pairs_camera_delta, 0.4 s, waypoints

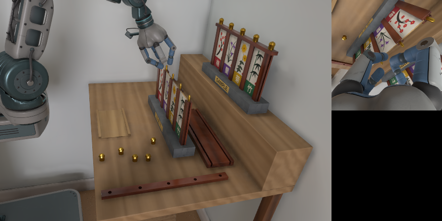R -11 -177 971, 35 74 58, 90 -44 2, 15, tips 0 -8 157, 21 0 125, 0 26 158, -21 0 125. Base. Camera 595, 9 -86 -50

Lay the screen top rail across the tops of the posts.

position x=+0 y=+0 z=+0 grip=+130 thumb thumb_x=+0 thumb_y=-77 thumb_z=+4 index index_x=+65 index_y=+0 index_z=+34 middle middle_x=+0 middle_y=+62 middle_z=+1 ring ring_x=-65 ring_y=+0 ring_z=+34 | base forward=+0 left=+0 turn_left=+0.0
